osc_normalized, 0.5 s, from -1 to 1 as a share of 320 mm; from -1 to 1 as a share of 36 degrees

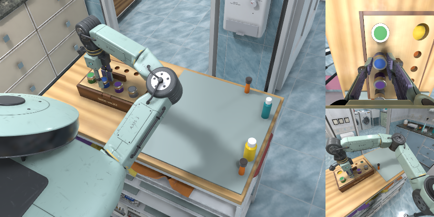R 654 268 96, 0 0 -100, 100 1 0, 34. Base. Camera -36 -449 997, 55 36 -75, 48 -88 -8

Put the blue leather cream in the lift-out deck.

[0.000, 0.000, -0.003, 0.000, 0.000, 0.014, 0.17, 0.000, 0.000, 0.000]
